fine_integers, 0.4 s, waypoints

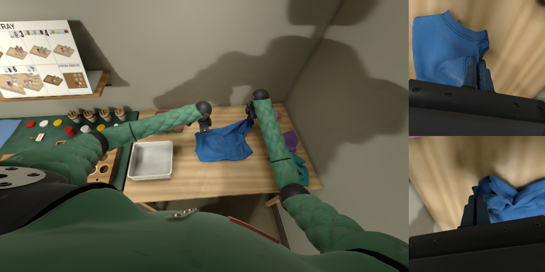R 832 -113 892, 13 5 -99, -92 -36 -13, 3. L 664 150 885, 3 1 -100, 94 35 4, 4. Base. Camera 135 19 1679, 53 13 -84, 23 -97 0
83166,-11306,89193,-24994,17128,-1186,254,66419,15008,88511,17811,25590,425,422,0,0,0

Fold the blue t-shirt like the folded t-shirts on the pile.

80701,-13937,94193,-23761,17156,-2341,0,64472,14553,94511,17846,25649,352,0,7,-4,-1
